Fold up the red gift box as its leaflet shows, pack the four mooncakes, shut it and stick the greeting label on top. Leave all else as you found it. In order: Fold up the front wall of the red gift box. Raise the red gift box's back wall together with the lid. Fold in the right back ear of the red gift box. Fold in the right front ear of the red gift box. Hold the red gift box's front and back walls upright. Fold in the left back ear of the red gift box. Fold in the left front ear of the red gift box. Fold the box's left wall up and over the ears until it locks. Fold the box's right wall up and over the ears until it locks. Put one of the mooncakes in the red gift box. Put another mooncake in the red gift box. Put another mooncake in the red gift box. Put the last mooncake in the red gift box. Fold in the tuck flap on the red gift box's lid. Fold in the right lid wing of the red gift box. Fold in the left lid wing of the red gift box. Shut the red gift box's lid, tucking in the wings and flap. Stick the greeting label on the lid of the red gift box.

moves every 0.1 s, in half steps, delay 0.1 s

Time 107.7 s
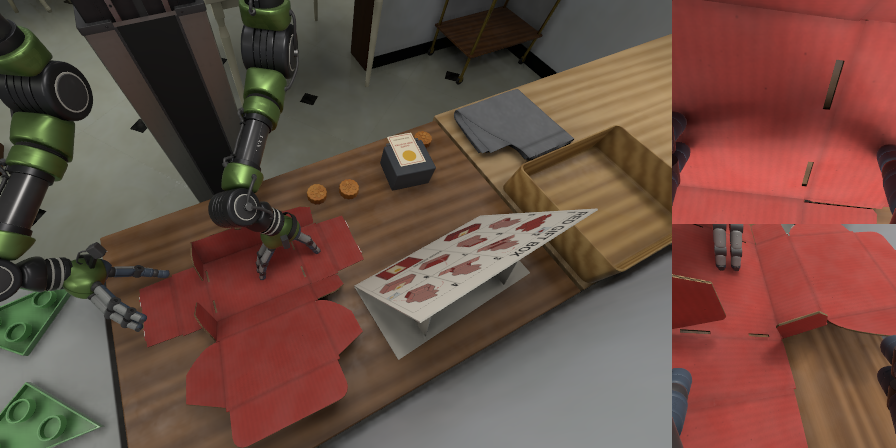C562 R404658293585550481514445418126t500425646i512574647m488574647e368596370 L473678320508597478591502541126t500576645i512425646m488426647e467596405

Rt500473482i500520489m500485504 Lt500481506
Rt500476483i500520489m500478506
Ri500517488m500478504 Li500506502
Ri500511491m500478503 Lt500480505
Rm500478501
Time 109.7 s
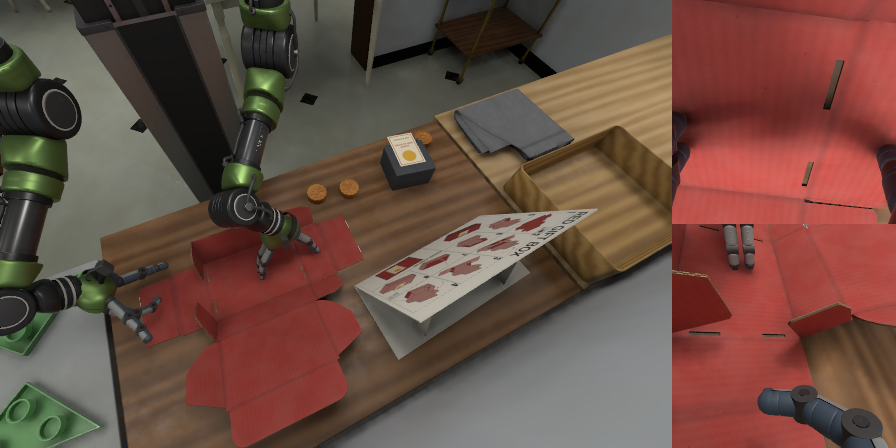C562 R409664291583555498524462411126t500396626i512601631m488490631e367596358 L472678320508597478591502541126t500576646i512426647m488426647e467596405

R566560495536484514500 Lt500479506
R572560498534486515500 Li500508502
R571552503531488515500
R565542509526488513500
R555528515520490511500 Lt500478506i500509503
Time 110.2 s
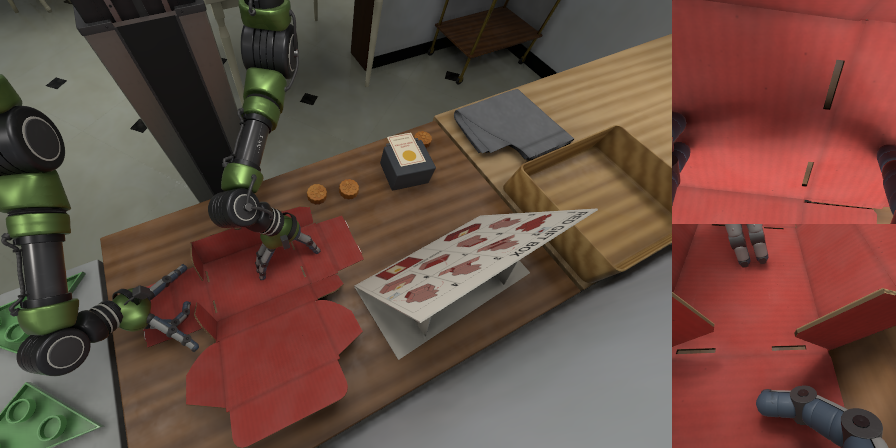C562 R421675291577560520536485408126t500396626i512601631m488489630e371592336 L472678320508597478591502541126t500576645i512425646m488426647e467596405

R541518520514492508500
R523510524510494506500 Li500509504
R507506528 Li500510504
R494502531i500507493 Lt500478507
R490500531 Li500510505
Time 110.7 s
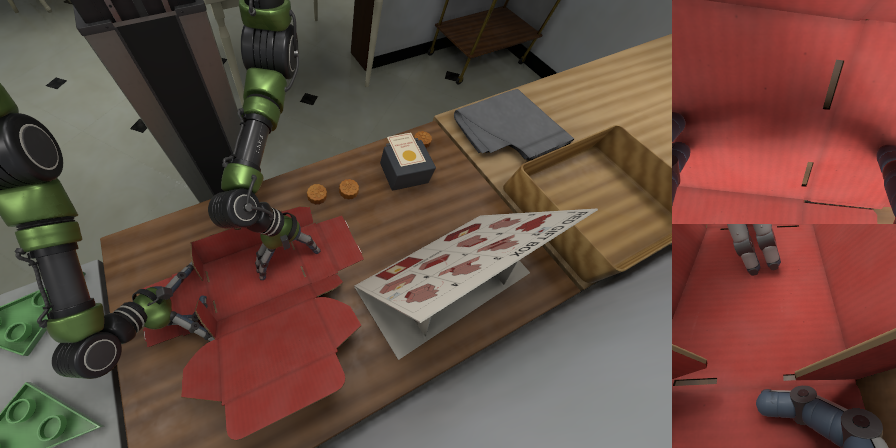C562 R427678296573562529540495409126t500396626i512603629m488489630e376589327 L473678320508597478591502541126t500575645i512425646m488426647e467596405

R492500523i500504496 Li500511505
hold
hold
R499502498i500499501
hold
Ri500499500 Li500511504
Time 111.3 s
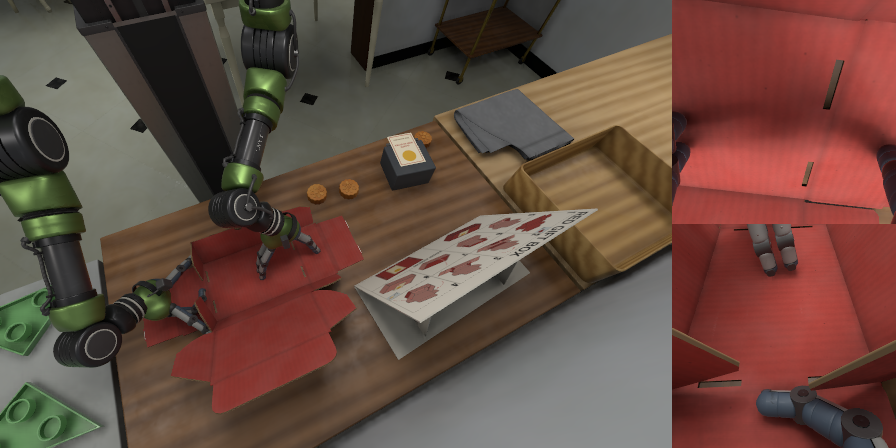C562 R426678300573562529541495409126t500396626i512607625m488489630e375591333 L473678320508597478591502541126t500575645i512425647m488426647e467596405

hold
Ri500501499
R500502500500500500500i500503497
Ri500502498 Lt500477507
R502502499501502497500i500500499 Li500512504
